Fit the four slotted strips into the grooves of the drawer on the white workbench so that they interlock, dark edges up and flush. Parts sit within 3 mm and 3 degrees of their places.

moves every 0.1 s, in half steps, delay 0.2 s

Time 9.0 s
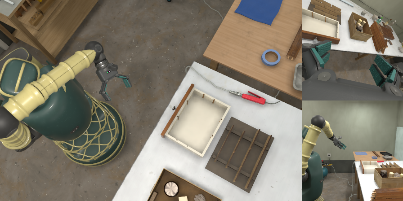C569 R434784360540558429426475438112e343711309

hold
B500500502
B501500509
B502500518
B503500527
B503500536
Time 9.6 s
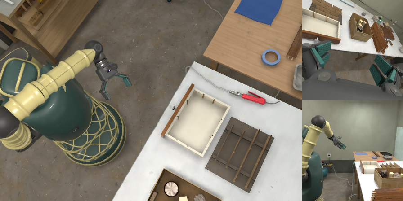C569 R434784363542558430427475436112e345711310

R500500503 B504500545
B505500552
B506500559
B506500565
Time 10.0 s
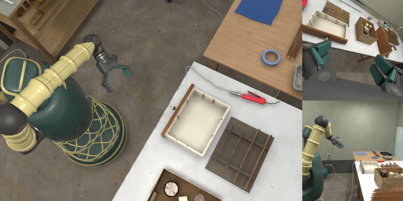C569 R436784377550558436436475427112e354711313

B506500570
B507501575
B508501579
B508501581
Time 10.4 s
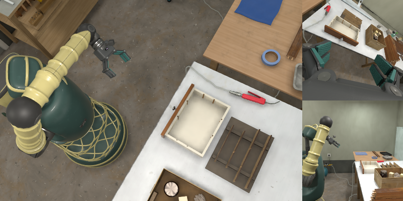C569 R434784400562558448453475416112e367711320

R499500502 B508501582
B508501583
B507501581
B507501580
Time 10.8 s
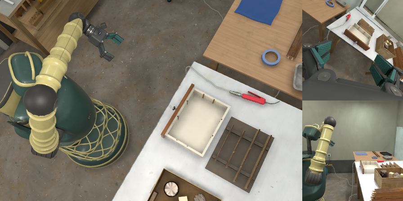C569 R426784426573558465475475407112e381711332

B508501578
B507501574
B506501568
B506501563
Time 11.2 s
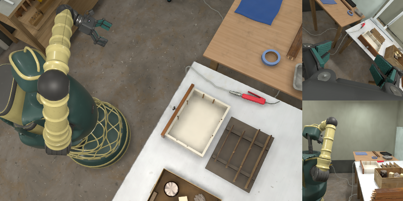C569 R415784446579558480495475403112e389711343

B506501558
R503500500 B505500551
B504500542
B503500535
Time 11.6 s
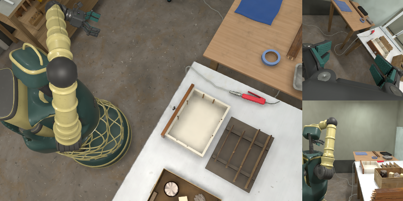C569 R400784462581558497514475404112e396711358

R501500498 B502500526
B501500517
R501500498 B501500508
hold
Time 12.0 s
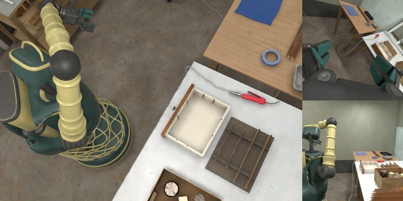C569 R393784468581558504522475406112e398711364

hold
hold
R525504476500496500460
R553510452502494501460
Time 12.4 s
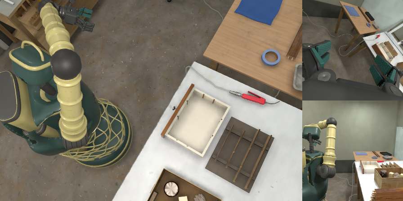C569 R393784468581558504522475406112e398711364

R571514433504492501460
R575516429504490501460
R575516426502490501465
R577516425502492501500e572514406
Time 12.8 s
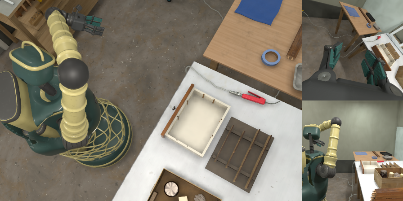C569 R407786456581558510528477407055e410711348

R576516427503492502500
R578516428503492502500
R576516427502492501500
R577516425502490501500
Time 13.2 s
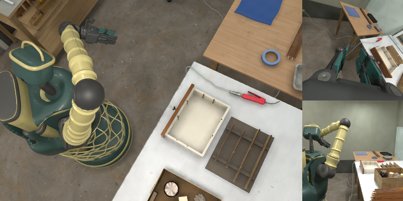C569 R424790440579559517535480408032e425715327

R578516428502490501500
R578516428503492500500e555550389
R575514429504492501500e550556385
R576516427503490502500e542562379
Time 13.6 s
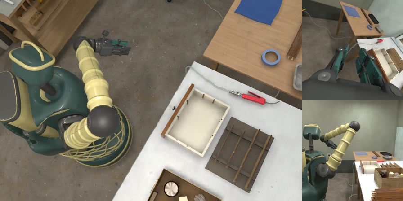C569 R441793424578558524542481411032e437724303

R576516427502490501500e536566380
R575516429502492501500e529572383
R577514430503492502500
R576516427503490502500
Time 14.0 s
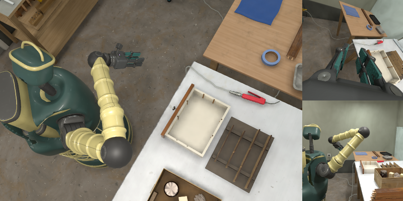C569 R458797408575559531548484414032e445738277

R576516427503490500500
R577514430503490500500
R577514430503490502500
R578514428503492502500
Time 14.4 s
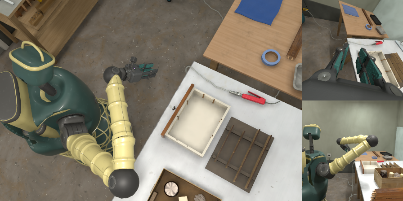C569 R475800393572559537555486417032e447757252

R578516428503492500500
R577516430503490500500e478592419
R576514427503490502500e476592425
R576514427503490502500e470580436
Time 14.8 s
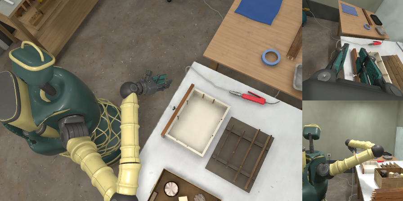C569 R492803377568559544561488421032e443776232

R577514430502492501500e470570443
R575514431502492501500e471564451
R578516428503490502500
R578516428504490501500
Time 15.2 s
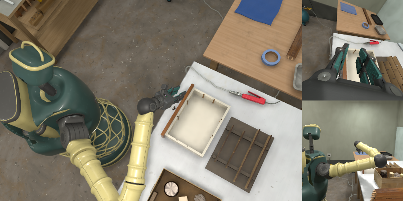C569 R510807361564559549566491426032e436792219

R578514428503492500500
R577514430502492501500
R578514428503492502500
R578514428503490502500
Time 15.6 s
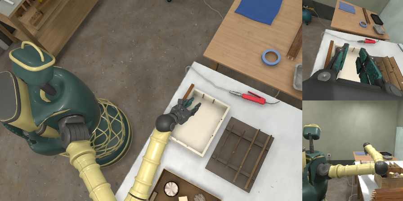C569 R527810345559559555572493431032e431802213

R578514428502490501500
R577514430502492501500
R577514430502492501500
R578516428502492501500
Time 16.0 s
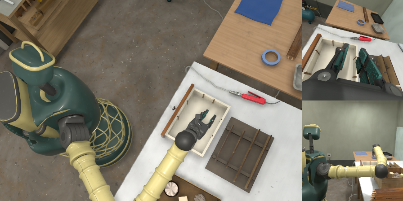C569 R544814329553559560577496436032e430807211

R578516428502492501500
R577514430502492501500
R578512428502492501500
R578514428502492501500
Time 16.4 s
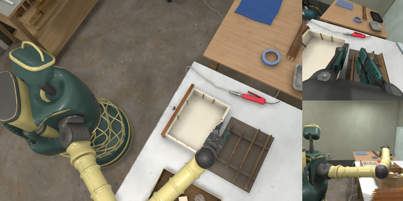C569 R561817313548559565581498442032e433808213

R578518428502494501500
R577520430500496500500
R575526431
R569532437
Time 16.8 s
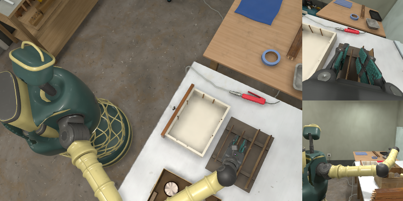C569 R578821297543559568584500446032e441808218

R549540454
R529538474
R513524489
hold
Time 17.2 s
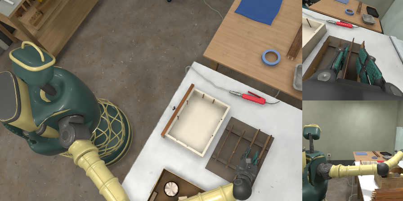C569 R589829287543559568584500447032e447809222

hold
hold
hold
hold
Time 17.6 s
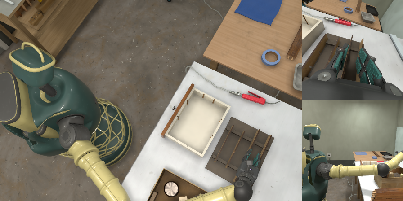C569 R590830286544559568584500446032e447809222

R496498505
R497496508
hold
hold
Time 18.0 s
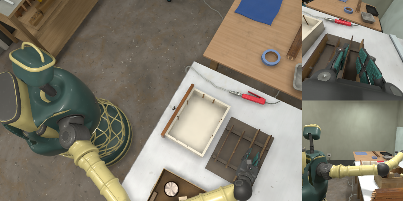C569 R589830287544559568584499446032e447809222

hold
hold
R501502498
hold
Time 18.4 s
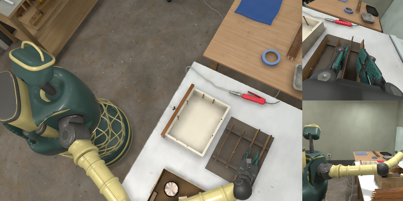C569 R589830287544559568584499446032e447809222

hold
R498498503
hold
hold
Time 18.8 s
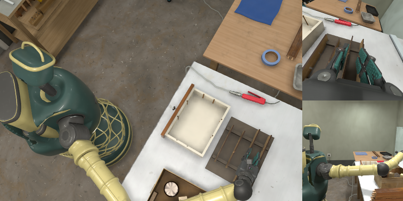C569 R589830287544559568584499446032e447809222

hold
hold
R500500500
R500500497
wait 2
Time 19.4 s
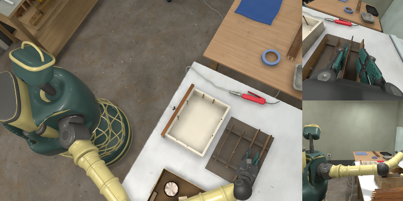C569 R589830287544559568584499446032e447810222

hold
hold
hold
hold
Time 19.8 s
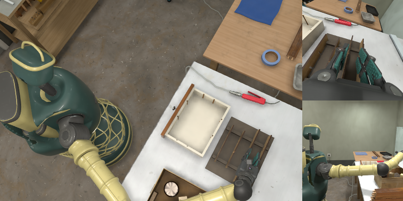C569 R589830287544559568584499446032e447810222

R498500503e501498498
Re501494498
Re501488498
Re500484497
Re501480496
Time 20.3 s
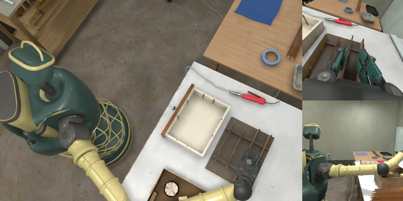C569 R589830287544559568584499446032e447808222

Re501480496
Re500476497
Re501476498
R499498502e501474498
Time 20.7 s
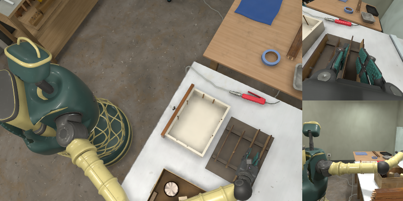C569 R589830287544559568584499446032e446803221

Re501470498
Re501470498
Re501470498
Re503468500
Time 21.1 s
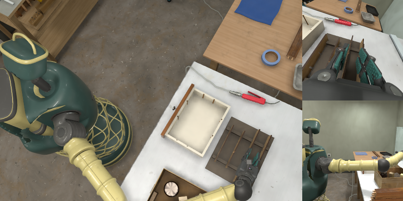C569 R589830287544559568584499446032e446797221

Re503470500
Re503472500
R499496502500500500500e501470498
Re502472501
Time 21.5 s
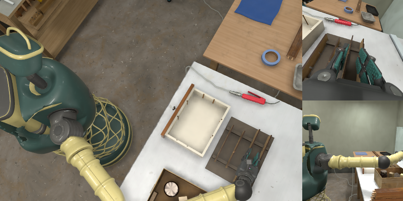C569 R589830287544559568584499446032e447791221

Re503476500
Re500480500
R499496502e500480500
Re500488500
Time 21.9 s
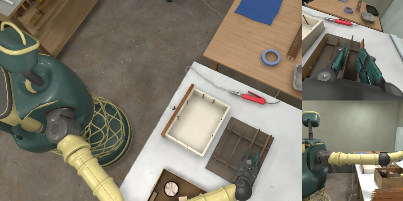C569 R590830287544559568584500446032e447785221

hold
Re502492501
hold
hold
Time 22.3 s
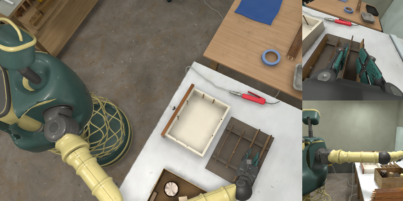C569 R589830287544559568584500446032e447783221

hold
hold
R497522508
R497550515499498502500
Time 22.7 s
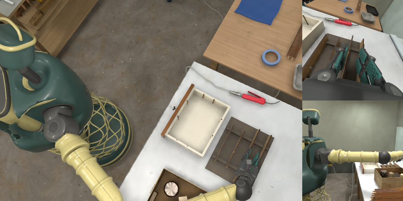C569 R590830287544559568584500446032e447783221

R498570516
R500570510
R498560503
R497542500
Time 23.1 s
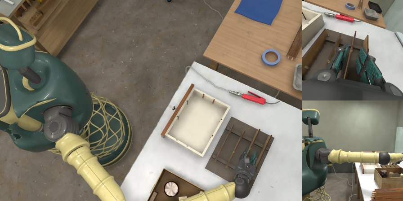C569 R589842290543560568585500447032e449785222

R499520502
hold
hold
R498496503500500500468
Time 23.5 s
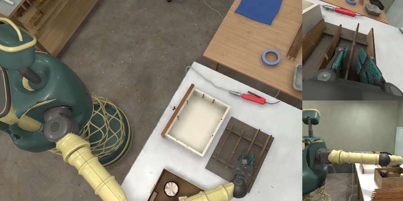C569 R589850289543559568585500447032e450789223

hold
hold
R499498502
hold
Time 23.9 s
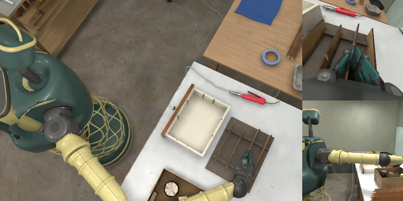C569 R589850289543559568585500447005e450789223

hold
R499476502
R499450502
R499426502
R499418502
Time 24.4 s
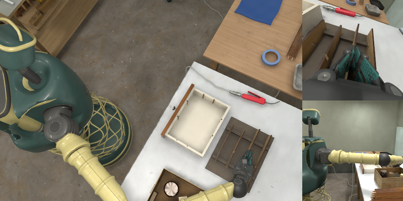C569 R589847290543559568585500447005e449787223

R498428503
R498444503
R500466503
hold
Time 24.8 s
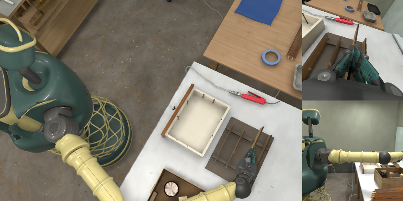C569 R589831289543559568585500447005e448782222

R499498502
hold
hold
hold
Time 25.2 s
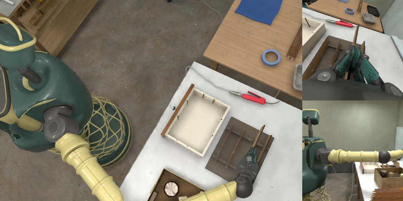C569 R589828290543559568585500447005e448782222

R489498512500518500500
R476498522498538499500
R470494527498544499500
R474492528500536500500
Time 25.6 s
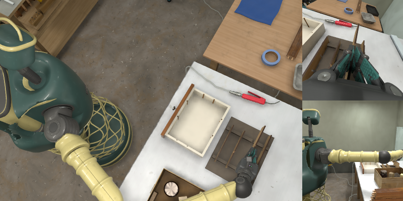C569 R588829290549560564579501439005e443780218

R481496523500530500500
R481498519500528500500
R477496518500528500500
R480498517500528500500
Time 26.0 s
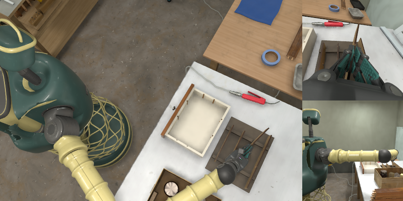C569 R584828295564559549560500420005e439774215

R483500517500530500500e495494496
R482500514500530503500
R483500510502530501500
R482502511500534500500
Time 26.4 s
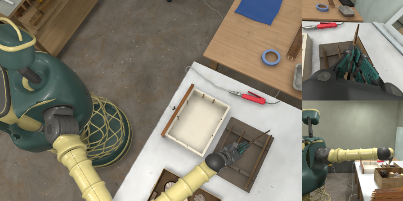C569 R580828299572559536545500411005e437772215

R475500521498542499500
R469494529498550499500
R466492532498556499500
R462494534498562499500
